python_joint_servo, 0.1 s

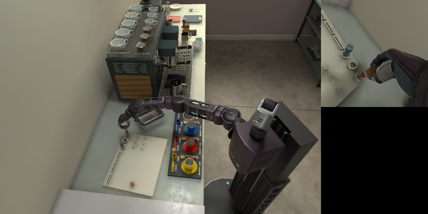R joints 76 54 -73 39 85 -50 -8, 615 -497 77, 1 -1 -100, 99 -16 1, 18, tips 13 24 104, 20 55 105, 5 55 105, -9 35 47, -18 35 43. Torso joints 693. Base. Camera 550 422 1208, -13 -66 -74, -96 28 -8
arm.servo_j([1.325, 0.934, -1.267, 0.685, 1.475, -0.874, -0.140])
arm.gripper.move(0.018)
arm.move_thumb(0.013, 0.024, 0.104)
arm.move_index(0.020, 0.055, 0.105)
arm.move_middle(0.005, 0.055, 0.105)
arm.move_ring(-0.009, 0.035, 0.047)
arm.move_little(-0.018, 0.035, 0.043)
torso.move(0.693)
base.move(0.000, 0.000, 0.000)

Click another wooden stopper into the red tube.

arm.servo_j([1.307, 0.927, -1.260, 0.672, 1.482, -0.858, -0.151])
arm.gripper.move(0.003)
arm.move_thumb(0.014, 0.038, 0.100)
arm.move_index(0.019, 0.048, 0.103)
arm.move_middle(0.005, 0.047, 0.102)
arm.move_ring(-0.009, 0.036, 0.047)
